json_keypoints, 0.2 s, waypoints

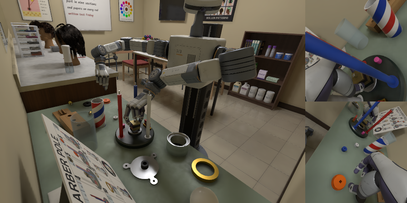R 420 -380 107, 6 -3 -100, 37 93 0, 15, tips 15 25 124, 16 68 125, 6 43 74, -10 40 66, -22 39 59. L 528 10 77, 18 13 -98, -95 27 -14, 31, tips 16 -23 124, 23 -69 125, 6 -70 125, -10 -43 56, -22 -42 51. Base. Camera 932 446 470, -69 -58 -44, -66 75 5
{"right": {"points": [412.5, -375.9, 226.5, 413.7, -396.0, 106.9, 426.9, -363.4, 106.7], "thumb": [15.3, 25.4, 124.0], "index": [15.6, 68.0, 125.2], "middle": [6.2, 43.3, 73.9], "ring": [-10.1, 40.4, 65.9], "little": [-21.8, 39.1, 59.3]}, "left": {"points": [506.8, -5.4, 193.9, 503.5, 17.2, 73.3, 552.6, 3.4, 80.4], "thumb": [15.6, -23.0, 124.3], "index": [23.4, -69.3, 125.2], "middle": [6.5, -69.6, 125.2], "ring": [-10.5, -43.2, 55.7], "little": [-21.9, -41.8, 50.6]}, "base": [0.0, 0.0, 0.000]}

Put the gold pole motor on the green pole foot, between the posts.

{"right": {"points": [412.6, -376.0, 226.3, 413.7, -396.0, 106.7, 426.9, -363.4, 106.5], "thumb": [15.4, 25.8, 124.0], "index": [15.4, 68.1, 125.2], "middle": [6.1, 43.6, 73.5], "ring": [-10.2, 40.8, 65.8], "little": [-21.6, 39.2, 59.3]}, "left": {"points": [507.3, -6.1, 191.1, 509.6, 14.5, 71.5, 544.6, 4.7, 76.1], "thumb": [16.4, -36.5, 121.3], "index": [22.7, -62.2, 123.9], "middle": [6.2, -62.6, 123.2], "ring": [-10.7, -43.5, 55.5], "little": [-21.5, -41.7, 50.6]}}
